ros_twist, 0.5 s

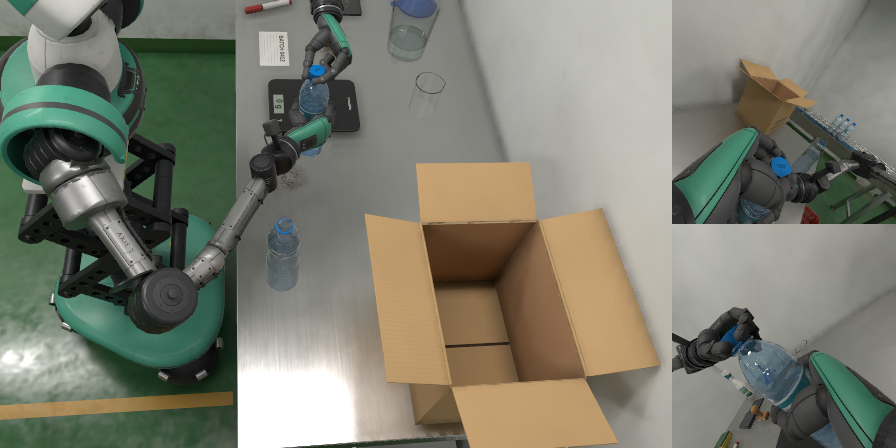R 465 28 171, 2 100 -7, 100 -1 4, 15, tips 17 29 121, 22 62 122, 4 56 120, -12 66 121, -26 76 108. L 456 -14 272, -60 -70 -40, -76 65 0, 0, tips 20 -36 122, 17 -57 122, 6 -47 61, -10 -43 56, -22 -42 51. Camera 341 -859 1126, 13 51 -85, 99 -9 10

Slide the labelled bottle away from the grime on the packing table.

right_twist: {linear: {x: 0.000, y: 0.000, z: 0.000}, angular: {x: 0.00, y: 0.00, z: 0.00}}
right_gripper: {position: 0.000}
right_thumb: {thumb_x: 0.000, thumb_y: 0.000, thumb_z: 0.000}
right_index: {index_x: 0.000, index_y: 0.000, index_z: 0.000}
right_middle: {middle_x: 0.000, middle_y: 0.000, middle_z: 0.000}
right_ring: {ring_x: 0.000, ring_y: 0.004, ring_z: 0.000}
right_little: {little_x: 0.000, little_y: 0.000, little_z: 0.000}
left_twist: {linear: {x: -0.001, y: 0.004, z: 0.000}, angular: {x: 0.01, y: 0.00, z: -0.25}}
left_gripper: {position: 0.000}
left_thumb: {thumb_x: 0.000, thumb_y: 0.000, thumb_z: 0.000}
left_index: {index_x: 0.000, index_y: 0.000, index_z: 0.000}
left_middle: {middle_x: 0.000, middle_y: 0.000, middle_z: 0.000}
left_ring: {ring_x: 0.000, ring_y: 0.000, ring_z: 0.000}
left_little: {little_x: 0.000, little_y: 0.000, little_z: 0.000}
